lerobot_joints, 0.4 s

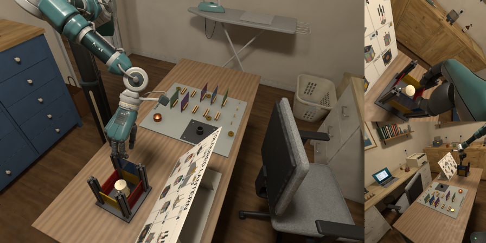R joints 25 119 -67 96 73 -65 119, 181 -711 231, -4 -4 -100, -51 -86 6, 23, tips 16 28 124, 23 66 125, 7 66 126, -10 40 66, -21 39 59. Torso joints 822. Base. Camera 289 -1145 769, 10 71 -70, 99 -13 2
{"j1.pos": 24.6, "j2.pos": 119.2, "j3.pos": -66.9, "j4.pos": 96.5, "j5.pos": 73.3, "j6.pos": -65.3, "j7.pos": 119.2, "grip.pos": 24, "thumb_x.pos": 15.5, "thumb_y.pos": 27.7, "thumb_z.pos": 123.9, "index_x.pos": 23.5, "index_y.pos": 65.8, "index_z.pos": 125.3, "middle_x.pos": 6.7, "middle_y.pos": 66.1, "middle_z.pos": 125.6, "ring_x.pos": -9.6, "ring_y.pos": 39.8, "ring_z.pos": 65.7, "little_x.pos": -20.9, "little_y.pos": 39.4, "little_z.pos": 59.3, "t1.pos": 821.7, "forward.pos": 0.0, "left.pos": 0.0, "turn_left.pos": 0.0}

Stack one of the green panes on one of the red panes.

{"j1.pos": 40.1, "j2.pos": 116.4, "j3.pos": -73.4, "j4.pos": 96.6, "j5.pos": 66.7, "j6.pos": -73.3, "j7.pos": 116.8, "grip.pos": 25, "thumb_x.pos": 15.5, "thumb_y.pos": 27.9, "thumb_z.pos": 123.9, "index_x.pos": 23.5, "index_y.pos": 65.9, "index_z.pos": 125.3, "middle_x.pos": 6.7, "middle_y.pos": 66.1, "middle_z.pos": 125.6, "ring_x.pos": -9.7, "ring_y.pos": 40.0, "ring_z.pos": 65.7, "little_x.pos": -20.5, "little_y.pos": 39.8, "little_z.pos": 58.4, "t1.pos": 822.9, "forward.pos": -0.2, "left.pos": -0.2, "turn_left.pos": 0.0}
